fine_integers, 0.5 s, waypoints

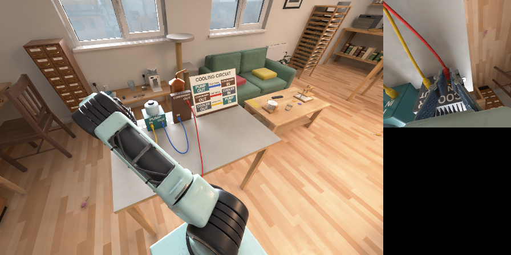R 724 154 65, 28 -4 -96, 14 99 0, 16. Base. Camera -10 92 704, 62 -38 -69, -52 -85 0
72365,15373,6498,2048,28458,-308,1649,0,0,0

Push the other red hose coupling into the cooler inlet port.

74338,15155,6655,2097,28298,-279,0,-30,5,0
